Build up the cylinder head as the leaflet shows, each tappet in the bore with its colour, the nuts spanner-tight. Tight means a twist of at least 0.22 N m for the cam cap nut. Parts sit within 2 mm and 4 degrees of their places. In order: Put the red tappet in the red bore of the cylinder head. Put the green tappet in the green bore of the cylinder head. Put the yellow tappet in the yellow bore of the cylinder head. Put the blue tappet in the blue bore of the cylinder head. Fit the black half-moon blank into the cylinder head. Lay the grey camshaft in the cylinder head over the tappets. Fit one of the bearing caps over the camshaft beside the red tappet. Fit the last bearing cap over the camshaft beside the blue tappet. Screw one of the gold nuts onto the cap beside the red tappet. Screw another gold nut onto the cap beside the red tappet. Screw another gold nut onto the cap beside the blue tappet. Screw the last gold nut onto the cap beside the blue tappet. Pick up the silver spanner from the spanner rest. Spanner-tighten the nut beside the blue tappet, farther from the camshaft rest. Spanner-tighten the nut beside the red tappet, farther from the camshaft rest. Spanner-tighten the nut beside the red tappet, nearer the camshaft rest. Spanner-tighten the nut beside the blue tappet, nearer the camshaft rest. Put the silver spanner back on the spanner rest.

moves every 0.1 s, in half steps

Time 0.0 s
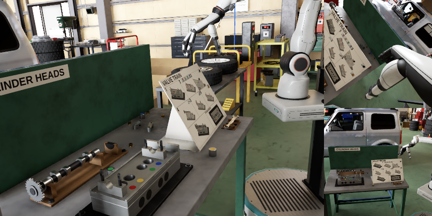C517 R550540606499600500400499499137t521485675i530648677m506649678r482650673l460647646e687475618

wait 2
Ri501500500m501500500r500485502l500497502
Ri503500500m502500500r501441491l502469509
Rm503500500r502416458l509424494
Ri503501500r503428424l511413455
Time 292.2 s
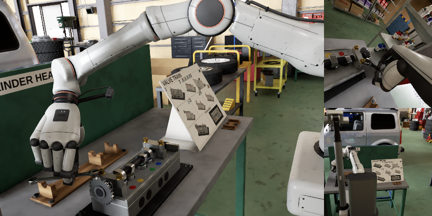C517 R438590407490599491510492401000t526552654i527581656m509564589r486562579l469559572e530497420

R506498504
R503498508500502500500
R502496512500508500500
R503498516500518500500t500510496i501489494
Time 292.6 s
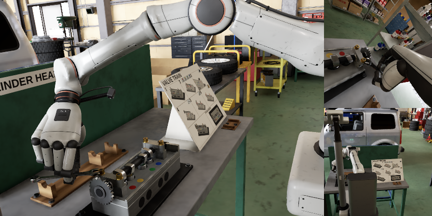C517 R438591408490599491506492401000t527552654i527581656m509564589r486562579l469559572e531496420

R505498520500528500500
R505496521501532502500
R505496520501532502500
R506496517501528502500
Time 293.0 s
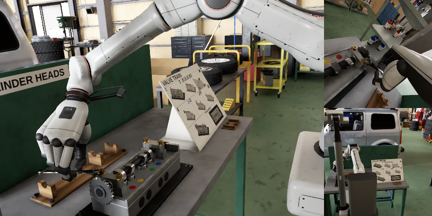C517 R438591413488599494482492402000t526552654i526581656m509564589r486562579l469559572e536488421

R507496514501522502500
R506496504
R505496496
R505498496500500500500
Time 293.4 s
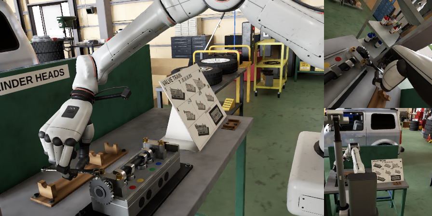C517 R438591413487599495476492403000t525552654i526581656m509564589r486562579l469559572e538484421

R508498499500502500500
R508498499500498500500
R508496497500492500500
R506496500500496500500
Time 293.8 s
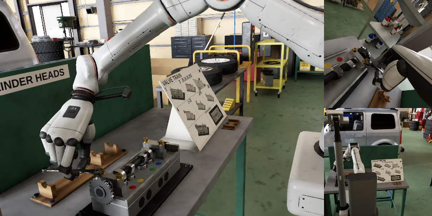C517 R440590413488599495478492403000t525552654i526581656m509564589r486562579l469559572e539484421

R508498504498502501500
hold
hold
R503496501
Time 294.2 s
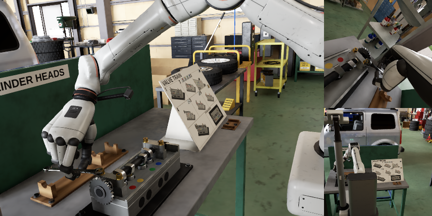C517 R440591413488599494477491403000t525552654i526581656m509564589r486562579l469559572e539484422

hold
hold
R506498500
R509498501500502500500
